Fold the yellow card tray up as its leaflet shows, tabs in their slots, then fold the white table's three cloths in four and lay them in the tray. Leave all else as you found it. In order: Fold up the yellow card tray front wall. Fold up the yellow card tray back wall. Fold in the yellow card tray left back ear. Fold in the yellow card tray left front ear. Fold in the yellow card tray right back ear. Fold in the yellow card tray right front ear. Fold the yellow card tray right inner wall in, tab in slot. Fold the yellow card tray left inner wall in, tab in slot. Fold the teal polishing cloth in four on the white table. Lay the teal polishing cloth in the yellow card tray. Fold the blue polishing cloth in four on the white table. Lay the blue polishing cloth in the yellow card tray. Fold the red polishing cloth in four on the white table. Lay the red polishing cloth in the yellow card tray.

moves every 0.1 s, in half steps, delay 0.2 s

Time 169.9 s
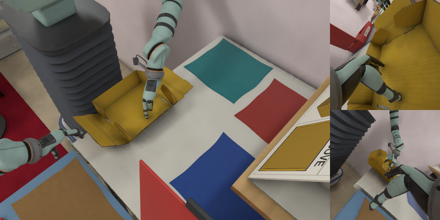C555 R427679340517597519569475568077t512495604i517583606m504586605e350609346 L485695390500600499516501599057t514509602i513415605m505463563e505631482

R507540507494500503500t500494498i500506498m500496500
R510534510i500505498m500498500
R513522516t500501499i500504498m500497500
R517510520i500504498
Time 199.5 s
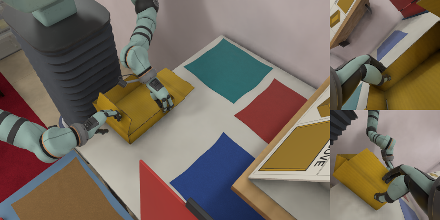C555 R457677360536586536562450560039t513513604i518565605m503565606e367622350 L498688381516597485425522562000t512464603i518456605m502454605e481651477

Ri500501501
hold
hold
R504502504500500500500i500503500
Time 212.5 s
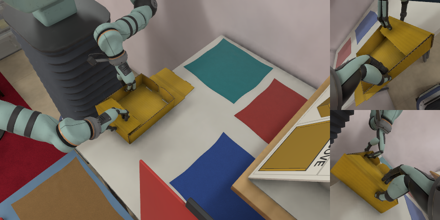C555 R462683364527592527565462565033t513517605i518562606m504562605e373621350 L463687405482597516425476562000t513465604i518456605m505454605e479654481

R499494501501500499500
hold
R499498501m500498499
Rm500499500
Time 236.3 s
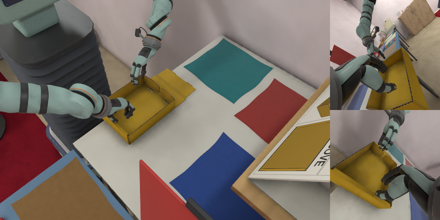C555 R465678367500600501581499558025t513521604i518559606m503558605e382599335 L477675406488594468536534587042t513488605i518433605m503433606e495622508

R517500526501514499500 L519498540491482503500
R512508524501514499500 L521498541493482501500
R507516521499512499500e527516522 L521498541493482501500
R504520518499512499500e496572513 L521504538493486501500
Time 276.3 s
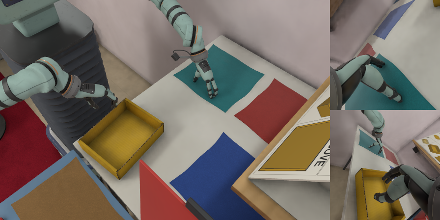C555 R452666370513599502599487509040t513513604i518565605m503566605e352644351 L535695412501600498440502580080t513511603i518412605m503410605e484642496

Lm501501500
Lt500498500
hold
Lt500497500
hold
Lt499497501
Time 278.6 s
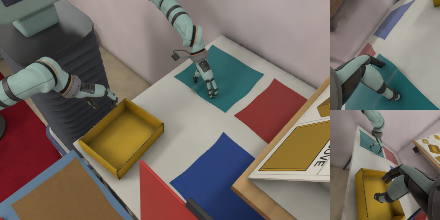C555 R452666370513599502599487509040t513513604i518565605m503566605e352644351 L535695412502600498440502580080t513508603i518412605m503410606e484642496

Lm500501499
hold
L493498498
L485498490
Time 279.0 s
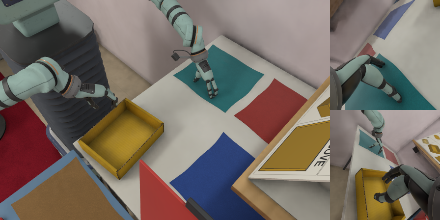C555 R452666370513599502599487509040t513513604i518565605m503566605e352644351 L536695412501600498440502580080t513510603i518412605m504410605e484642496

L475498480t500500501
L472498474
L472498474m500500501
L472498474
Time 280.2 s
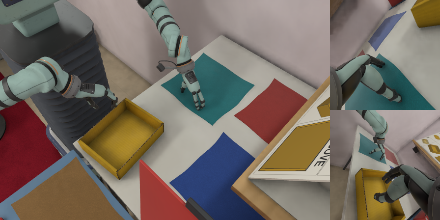C555 R452666370513599502599487509040t513513604i518565605m503566605e352644351 L522695398502600498441502581080t512511603i518412605m503410605e480646487

L471500476
L471500476
L472500474m501500500
L473500476
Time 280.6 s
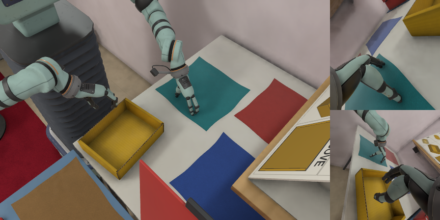C555 R452666370513599502599487509040t513513604i518565605m503566605e352644351 L516695392501600498442502581080t513511603i518412605m503411605e478648483

L472500474
L472500474
L473500476500502500500t502499501
L473500476
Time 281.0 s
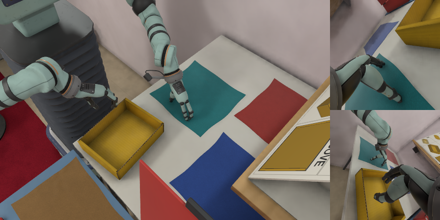C555 R452666370513599502599487509040t513513604i518565605m503566605e352644351 L511695386501600498442502581080t513511603i518412605m504410605e476649478

L472500477
L478500483
L485500490
L492500494
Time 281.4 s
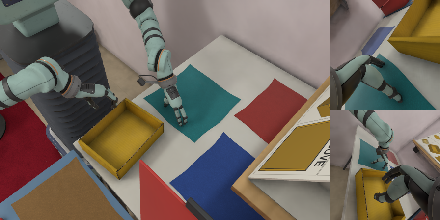C555 R452666370513599502599487509040t513513604i518565605m503566605e352644351 L506695381501600498442502582080t514511603i518412605m504410605e473650473

hold
Lt500498501
hold
L497498503
L497494503t499498500m499500500
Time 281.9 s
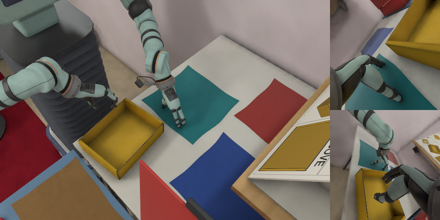C555 R452666370513599502599487509040t513513604i518565605m503566605e352644351 L505695380501600498442502582080t514511603i518412605m504410605e473650472

L497490500t499499500
L497486500t499500500
L497484503t500498501i500502501m500503500
L501480507t500494501i500504501m501502500
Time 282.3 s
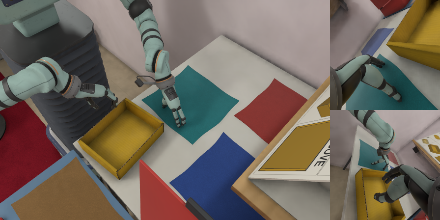C555 R452666370513599502599487509040t513513604i518565605m503566605e352644351 L505694380501600498442502582080t513509603i518412605m503410605e473650472

L507476513500498500500t500498501i500502501
L510474516t500497500i500502500m500502500
L508474514500498500500t500488502i500508502m500506501
L508474514t500498500i500501500m500502500
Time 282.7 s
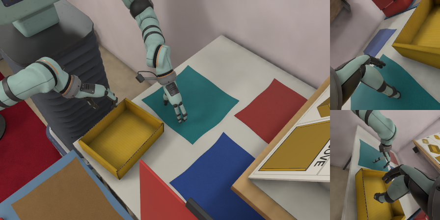C555 R452666370513599502599487509040t513513604i518565605m503566605e352644351 L507690382501600498442502581079t513505605i518415605m504412605e474649473

L511474517500498500500t500498500i500503500m500505500
L524482527500496500500i500500499
L535492539t500499499i500502499m500504500
L540494544500498500500t499498499i500502499m500505500
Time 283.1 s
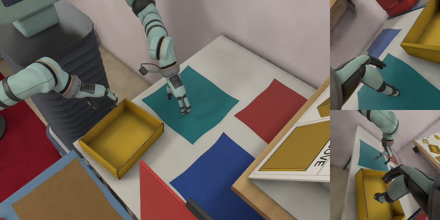C555 R452666370513599502599487509040t513513604i518565605m503566605e352644351 L510685385501600498440502580069t513500605i518419606m504418605e476648476

L539494546500496500500t499497500i500504500m500505500
L538494544t500497500i500505500m500505500
L539494543501498499500t500490501i500507501
L540494544501496499500t501477498i500514500m500506499
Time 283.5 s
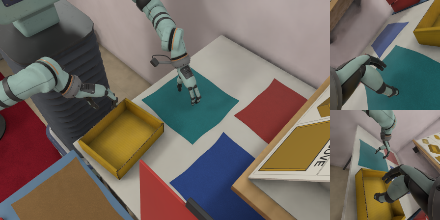C555 R452666370513599502599487509040t513513604i518565605m503566605e352644351 L519684395501600498438502579062t513498605i518423605m504423605e479647483

L540494544t500498500i500503500m500504500
L540494544500496500500t500500499i500501499m500503500
L540492544t500506500i500499500m500503501
L538492544500498500500m500503500
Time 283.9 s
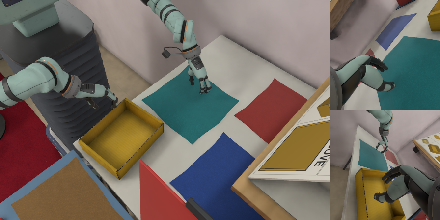C555 R452666370513599502599487509040t513513604i518565605m503566605e352644351 L529683405501600498437502577043t513486605i518432606m504429605e482644490

L536494540500498500500t500501500
L522496526
hold
L496496501501498499500
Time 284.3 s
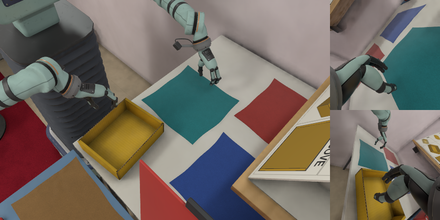C555 R452666370513599502599487509040t513513604i518565605m503566605e352644351 L538683414501600498435502576045t513489605i518432606m504432605e484641496

hold
hold
hold
R500498503500498497500
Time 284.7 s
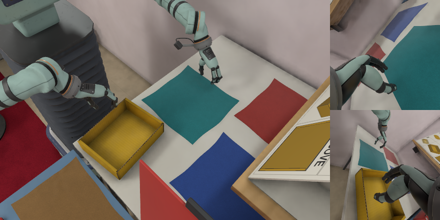C555 R452666370513599502599487509040t513513604i518565605m503566605e352644351 L538682414501600499435502576045t513489605i518432606m504432605e485641497

R504496510502494493500
R511492517502486487500
R521486524503478480500
R528480531506472472500
R535470536505472462500
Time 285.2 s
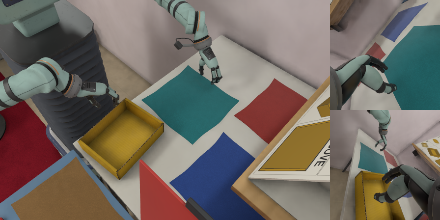C555 R454665372518598503597482515040t513513604i518565605m503566605e352645352 L538682414501600499435502576045t513489605i518432606m504432605e485641497

R542460535505474451500e522514523
R548446526506480441500e522514523
R551434512507492435500
R551428489507506429500
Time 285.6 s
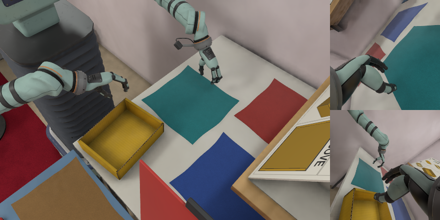C555 R464659379543590513583456533040t513513604i518566605m503566605e354648356 L538682414501600499435502576045t513489605i518432606m504432605e485641497

R546426461505526428500e524522538
R538430435508546434500
R525432420518560441500e529520544
R508430422535564452500e532516544
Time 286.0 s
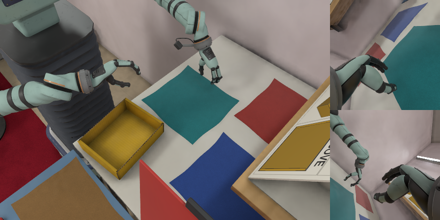C555 R477642377581557513552419528040t513513604i518566605m503566605e357653363 L538683414501600499435502576045t513489605i518432606m504432605e485641497

R494434439554560467500e536514546
R482440462568552475500e539512549
R478470474575544488500e542510549
R480504483573538504500e543506547
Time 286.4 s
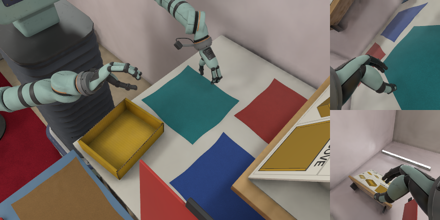C555 R480627360595526482524404487040t513513604i518566605m503566605e360657372 L538682414501600499435502576045t513489605i518432606m504432605e485641497

R485544484568534524500e543502539
R486578483557530545500e543496527
R482598481544526560500e544490516
R475600488536518568500e542488509
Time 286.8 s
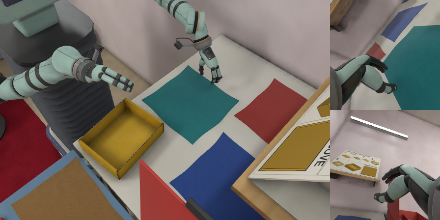C555 R477629355586542472515426434040t513513604i518566605m503566605e366659380 L538682414501600499435502576045t513489605i518432606m504432605e485641497

R467592498529508570500e541486505
R463580511523500567500e537486503
R463564516519494562500e535486502
R464550518516488554500e533486502
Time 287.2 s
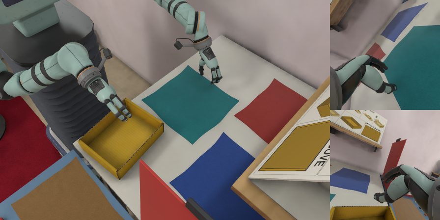C555 R471652352552583481533460414040t513513604i518566605m503566605e371658383 L538683414501600499435502576045t513489605i518432606m504432605e485641497

R467536518514488545500e530488502
R470524515509488535500e527488499
R479516512508490526500e523490500
R486508508505494517500e521490499
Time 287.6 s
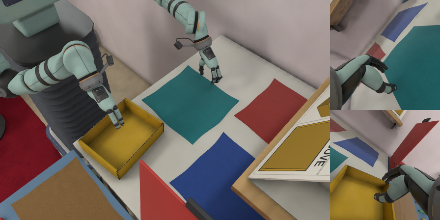C555 R463665357514599494550488414040t513513604i518566605m503566605e375657384 L538682414501600499435502576045t513489605i518432606m504432605e485641497

R491502503
hold
hold
hold
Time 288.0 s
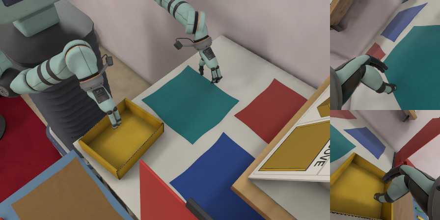C555 R460668359501600498555498417040t513513604i518566605m503566605e377656384 L538683414501600499435502576045t513489605i518432606m504432605e485641497

L493498496500502500500 B501500501
L489498491 B502501504
L485498487500502500500 B503502507
L481498483500504500500 B505502510
L476496478500506500500 B506503512
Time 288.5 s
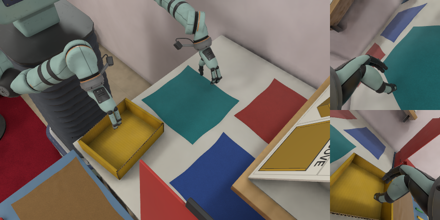C555 R460668359501600498556498417040t513513604i518566605m503566605e378656384 L538682414501600499435502576045t513489605i518432606m504432605e485641497

L474496472500506500500 B507504515
L470498470500506500500 B509504517
L466498468500508500500 B510504518
L463498463500508500500 B510505520
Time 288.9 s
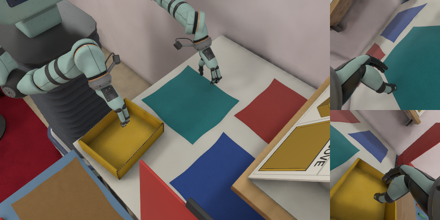C555 R467668361501600499559498419040t513513604i518566605m503566605e383656383 L538682414501600498435502576045t513489605i518432606m504432605e485642497

L462496461500508500500 B510506522
L461496462500510500500 B511506522
L460498463500510500500 B511505522
L460498460500508500500 B511505522
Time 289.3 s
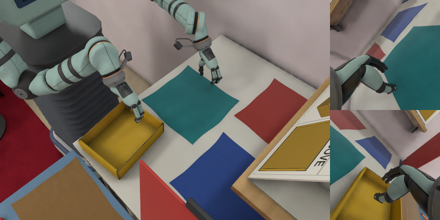C555 R477668365501600499564498423040t513513604i518566605m503566605e392656382 L538683414501600499435502576045t513489605i518432606m504432605e486644497

L460496460500508500500 B511506522
L462496461500510500500 B511505522
L465498466500508500500 B510505521
L466498467500508500500 B509505519
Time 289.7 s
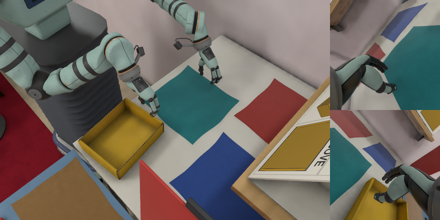C555 R488668370501600499569498427040t513513604i518566605m503566605e402656381 L538682414501600499435502576045t513489605i518432606m504432605e487645498

L469496470500508500500 B509504517
L472498473500506500500 B508503515
L476498475500504500500 B506503513
L480496482500504500500 B505503511
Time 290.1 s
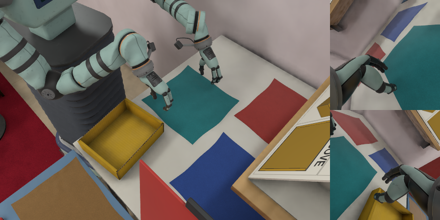C555 R497668375501600499573498432040t513513604i518566605m503566605e411656381 L538682414501600499435502576045t513489605i518432606m504432605e488646498

L484496488 B504502508
L489498492500502500500 B502501505
L493498495
hold
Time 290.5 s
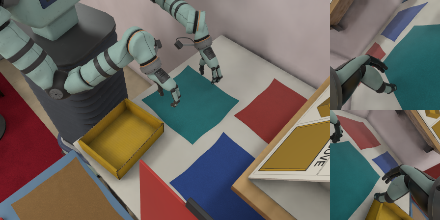C555 R502668378501600499575498434040t513513604i518566605m503566605e416656381 L539682415501600499434502575045t513489605i518432606m504432605e489647498

hold
hold
hold
R497520499500502500500i500501500e506494483 L499506503500498500500
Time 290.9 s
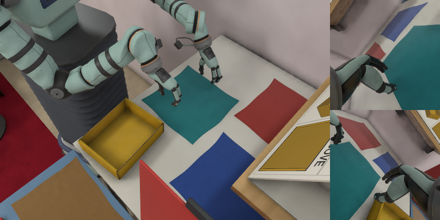C555 R502668379501600499575498434040t513513604i518566605m503566605e416656381 L538682414501600499435502576045t513489605i518432606m504432605e489647498

R496542497500504500500t500499500m500501500e501494465 L502512504500496500500
R496550497500504500500e501492461 L502516504500496500500
R496550497502504499500t500498500i500501500m500502500e503488464 L502516504500496500500
R496550497502504499500i500501500m500501500e507486467 L502516504500496500500
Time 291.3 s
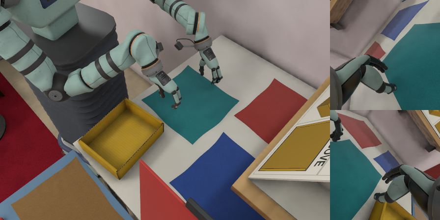C555 R503672379501600498574498433041t513513604i518566605m503566605e415656377 L539684415501600499433502575045t513489605i518432606m504432605e488647498

R496550497500504500500i500502500m500501500e511486471 L502516504499494498500
R496550497500504500500e512490484 L503516505499494498500
R498546496502504499500i500501500e510494497 L502514504500496500500
R497534499e510494501 L501514502
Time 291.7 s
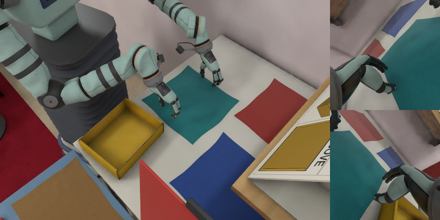C555 R503684378501600498572498431043t513511604i518567605m503567605e414655370 L540688416501600498431502572045t513489604i518432606m504432605e487648498

R496520500 L498514501
R497514499 L496512500
R497512499 L496512500
R497506499 L497506499
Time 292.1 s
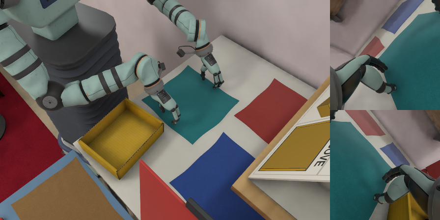C555 R503692378501600499571498429044t513511604i518568605m503568605e413654369 L541692416501600498429502571045t513489604i518432606m504432605e486649498

hold
hold
hold
hold
hold
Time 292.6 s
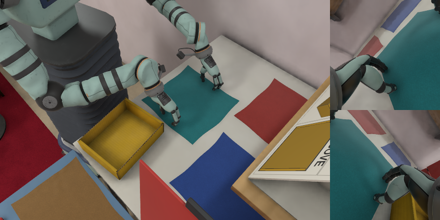C555 R503694378501600499571498429044t513511604i518568605m503568605e413654369 L541694416501600498429502571045t513489604i518432606m504432605e486649497

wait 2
R497500499 L496500500
R497502499
R496502502 L497500499
R496502502 L497500499
R497504499 L496502500
L496502500
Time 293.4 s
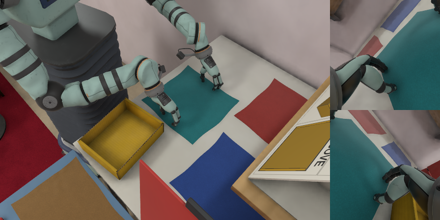C555 R503695378501600499571498429044t513511604i518568605m503568605e413654369 L541695416501600498429502571045t513489604i518432606m504432605e486649497

L497502499
Rt500499501m500501500 L497504499
hold
hold
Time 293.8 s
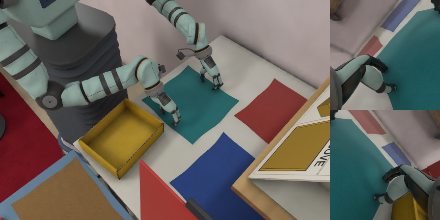C555 R503695378501600499571498429044t512511604i518568605m503568605e413654369 L541695416501600498429502571044t513489604i518432606m504432605e486649497

Rt501504500i500497500m500499500 Lt500495500i500503500m500502500
Rt501516498i500490499m500494499 L497502499t501483497i500511498m500506499
Rt503529492i499481496m500490498 Lt502468491i500520495m500511497
Rt504540484i499474492m500484496 Lt504461484i499526491m500515496
Rt503529487m500486496 Lt503474489i499518494m500513497
Rt501510497i500492498m500491499 L495496498t501493499i500507499m500508500
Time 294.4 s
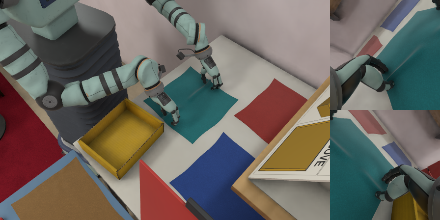C555 R503695378501600499571499429024t513524603i518558604m503563604e413654369 L541695417501600499429502571021t513474602i518443604m504438604e486649497

Rt500501501i500495500m500497501 Lt498524509i501487505m500493504
Rt499496503i500498501m500499502 Lt499527508i501486503m500489503
Rt499496503 Lt499520506i501492502m500495502
Rt499493503i500501501m500502501 Lt499515503i501495501m500497501
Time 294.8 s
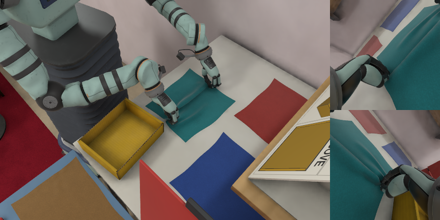C555 R503695378501600499571498429000t514539599i517550603m503552603e413654369 L541695416501600498429502571000t514460599i517450603m504448603e486649497

R497500499t499487503i500507501m500505501 Lt499511501i500499500
Rt499484503i500511502m500508502 Lt499511501
Rt500486502i500510501m500508501
Rt500488502i501508501m500506501 Lt500508501
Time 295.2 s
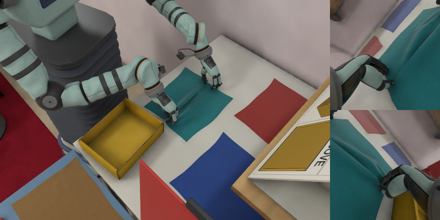C555 R503695378501600499571498429007t513532602i517550604m503553604e413654369 L541695416501600498429502571026t513479604i518440605m504441605e486649497

Rt500490501m501505500
Rt500491501i500501500m501503501 Lt500505500
Ri500499500 Lt500503500
Rt500500501m500501500 Lt501500500m500501500
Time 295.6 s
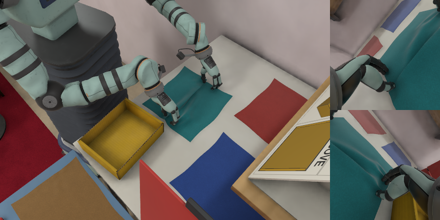C555 R503695378501600499571498429028t513520604i518561605m503561605e413654369 L541695416501600498429502571032t512485605i518440605m504440605e486649497

Rt501515497i500492498m500496499 Lt501488498i500506499m500504499
Rt503530490i499483495m500491497 Lt500498500i500501500m500502500
Rt505538482i499476491m500486495 Lt500494500i500502500m500502500
Rt503523489i499485495m500490497 Lt502482495i500511497m500507498
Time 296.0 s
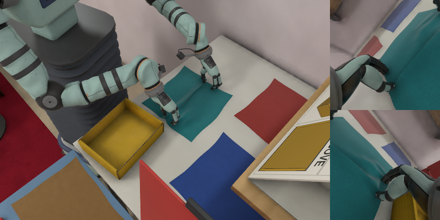C555 R503695378501600499571498429028t512520604i518559605m504562605e413654369 L541695416501600498429502571029t513483604i518441605m504441605e486649497

Rt501509497i500492498m500496500 Lt500499500i500500501m500501500
Rt501504499i500494498m500499501 Lt501491498i500506499m500504499
Rt500500501i500496499m500500501 Lt499507503i500495502m500497501
Rt499491504i500502501m500503502 Lt499508503
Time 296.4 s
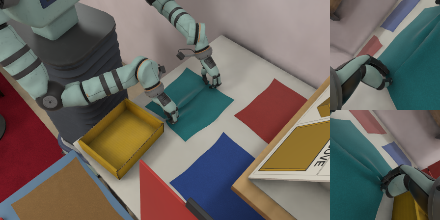C555 R503695378501600499571498429000t514539599i517550603m504552603e413654369 L541695416501600498429502571011t514471602i518448604m504446604e486649497

Rt499484505i500506502m500504502 Lt499510503i500496501
Rt499484504i500507502 Lt499509502
Ri500507502m499504502 Lt499509502
Rt500491501m499503501
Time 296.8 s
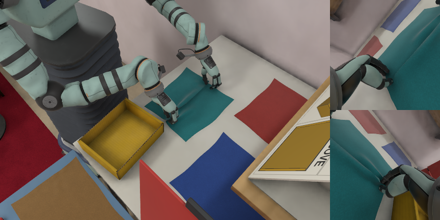C555 R503695378501600499571498429007t513532603i518551604m504553604e413654369 L541695416501600498429502571017t513474604i518444606m504444605e486649497

Rt500493501i500503500m499503501 Lt500508501
Rt500498501i500499500m500501500 Lt500502500i500502500m500502500
Rt501507499i500494499m500497499 Lt501495499i500503499m500501500
Rt501516496i500488497m501494498 Lt500498500i500502500m500502500
